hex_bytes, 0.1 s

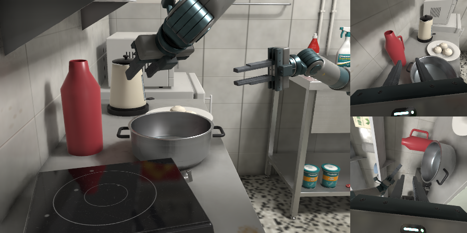R 190 198 981, -92 11 -37, 10 99 4, 28. L -89 165 853, -45 53 72, 85 0 53, 46. Camera 1287, 0 31 95, 100 -1 0

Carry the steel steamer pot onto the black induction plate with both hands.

7FD87180E800800800C8B79E7FE83E800800800A3C
